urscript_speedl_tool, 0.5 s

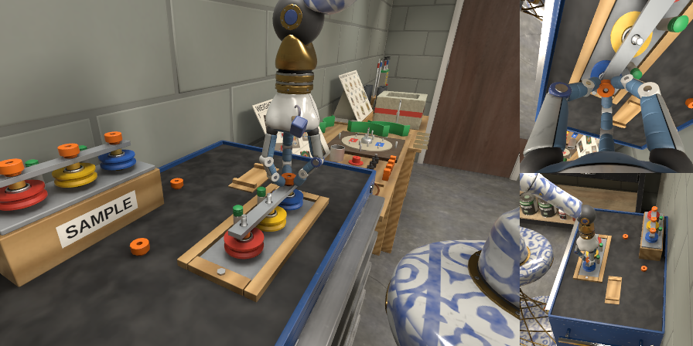R 54 223 486, 0 100 0, -86 0 50, 20, tips 0 -18 146, 16 7 146, -15 10 146. Base. Camera 295, 0 41 91, 100 -1 0

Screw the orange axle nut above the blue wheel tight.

speedl(in_tool([0.000, -0.001, 0.000, 0.01, -0.01, 1.84]), a=5)
rq_move(246)
set_thumb([0.000, 0.000, 0.000])
set_index([-0.002, 0.002, 0.000])
set_middle([0.000, 0.000, 0.000])
set_base([0.000, 0.000, 0.000])
